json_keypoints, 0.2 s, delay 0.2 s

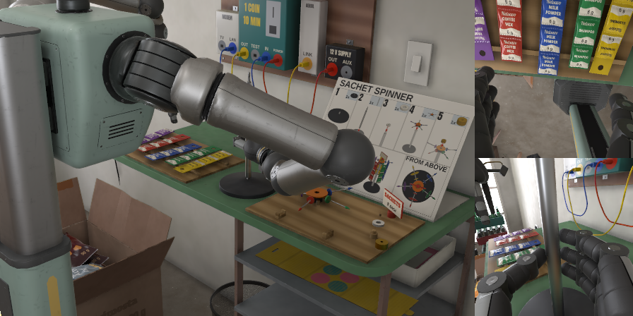R 542 -8 153, 49 87 0, 87 -49 0, 13, tips 0 -16 144, 23 14 146, 0 14 146, -23 14 146. L 477 304 164, -1 0 -100, 0 -100 0, 126, tips 0 76 145, 23 -74 147, 0 -74 147, -23 -74 147. Base. Camera -553 -1020 682, 67 65 -37, 70 -72 0
{"right": {"points": [483.0, -111.9, 152.8, 528.1, 0.5, 153.0, 556.6, -15.7, 153.0], "thumb": [0.0, -16.5, 144.4], "index": [23.0, 13.8, 146.4], "middle": [0.0, 14.0, 146.2], "ring": [-23.0, 13.9, 146.2]}, "left": {"points": [478.1, 303.7, 283.8, 477.5, 230.7, 163.7, 477.4, 376.8, 163.9], "thumb": [0.0, 75.7, 144.9], "index": [23.0, -74.1, 146.5], "middle": [0.0, -74.1, 146.5], "ring": [-23.0, -74.1, 146.5]}, "base": [0.0, 0.0, 0.000]}

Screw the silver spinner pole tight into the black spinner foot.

{"right": {"points": [483.1, -111.9, 153.2, 499.0, 17.2, 153.5, 585.9, -32.3, 153.4], "thumb": [0.0, -59.2, 149.6], "index": [23.0, 78.4, 143.3], "middle": [0.0, 53.0, 150.4], "ring": [-23.0, 82.6, 141.8]}, "left": {"points": [478.1, 303.8, 283.7, 477.6, 230.9, 163.6, 477.5, 377.0, 163.8]}, "base": [0.0, 0.2, 0.000]}
